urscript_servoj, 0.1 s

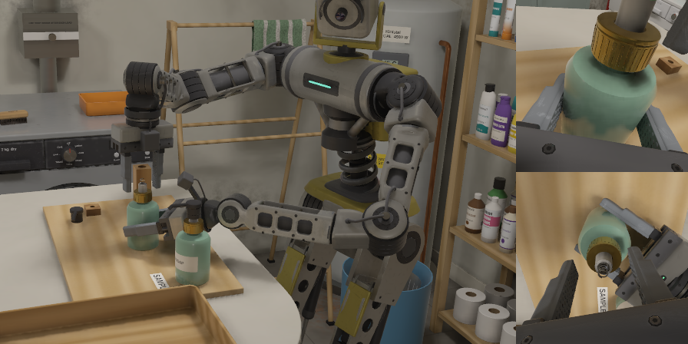R joints 81 -2 -57 51 -119 107 139, 557 -8 145, 3 2 -100, -100 7 -3, 52. L joints 42 28 -60 91 -139 18 9, 565 -18 56, 64 -72 -26, -75 -66 0, 63. Torso joints 431. Base. Camera 1234 1238 653, -58 -75 -32, -80 60 4
servoj([1.4180, -0.0294, -1.0019, 0.8918, -2.0785, 1.8636, 2.4308]) # right
rq_move(134) # right
servoj([0.7322, 0.4896, -1.0494, 1.5963, -2.4345, 0.3085, 0.1514]) # left
rq_move(110) # left
set_torso([0.431])
set_base([0.000, 0.000, 0.0000])

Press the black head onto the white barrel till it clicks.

servoj([1.4670, 0.0309, -0.9991, 0.9821, -2.0133, 1.8493, 2.2086]) # right
servoj([0.7346, 0.4895, -1.0499, 1.5965, -2.4332, 0.3113, 0.1519]) # left
rq_move(133) # left
set_base([0.000, 0.000, 0.0001])
